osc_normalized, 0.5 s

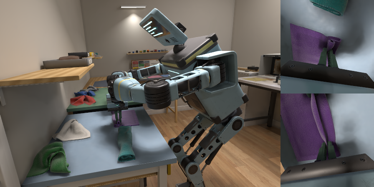R 546 -84 783, 1 22 -98, 100 0 1, 7. L 540 68 782, 1 -10 -99, 100 1 1, 7. Base. Camera 566 949 1162, -17 -95 -25, -98 19 -5

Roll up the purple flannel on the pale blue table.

[0.084, -0.003, 0.120, 0.001, -0.012, -0.001, 0.89, 0.090, -0.001, 0.116, 0.000, -0.011, -0.010, 0.88, 0.000, 0.000, 0.000]
